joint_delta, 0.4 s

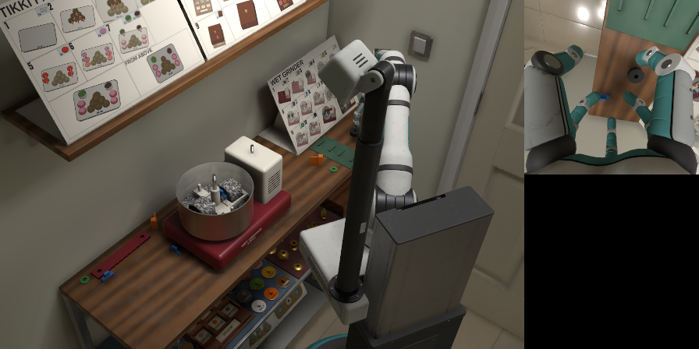R joints 28 50 68 0 62 -17, 656 -311 954, -1 1 -100, 98 -19 -1, 101, tips 0 -74 147, 62 -20 147, 16 23 147, -44 60 147, -27 -9 147. Torso joints 701. Base. Camera -821 722 2286, 68 -28 -68, -37 -93 0

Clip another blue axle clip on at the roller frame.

R531631302498564575501t500500500i500500500m500500500r500500500l500500500 B500500500
